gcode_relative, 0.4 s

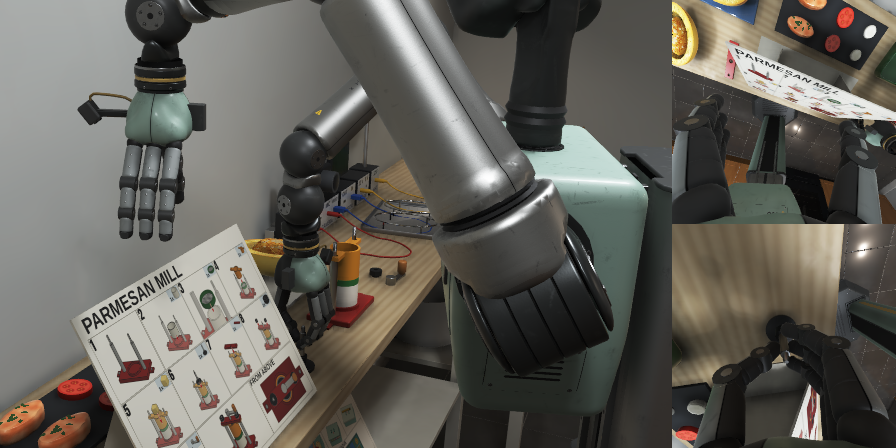R 333 -400 63, -5 3 -100, -94 35 6, 7, tips 0 -13 144, 23 6 145, 0 12 147, -23 9 145. L 482 -63 376, 0 0 -100, 0 -100 0, 126, tips 0 76 145, 23 -74 147, 0 -74 147, -23 -74 147. Base. Camera 213 964 697, 5 -95 -30, -100 -7 5

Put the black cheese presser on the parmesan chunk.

T1 G91 G1 X0.6 Y-0.8 Z39.4 A0.0 B0.0 C0.0 S0.0
T2 G91 G1 X0.4 Y-0.2 Z-0.1
